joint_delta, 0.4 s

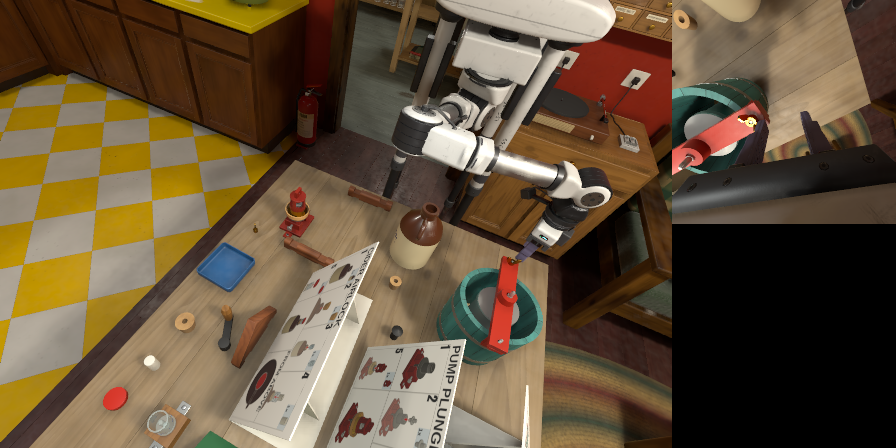R joints 27 102 -85 121 -77 88 27, 572 235 991, 0 0 -100, -93 38 0, 46. Torso joints 661. Base. Camera 1208 -118 1613, -62 -14 -77, -35 93 11

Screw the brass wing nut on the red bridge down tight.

R509497491461495499389500 B500500500
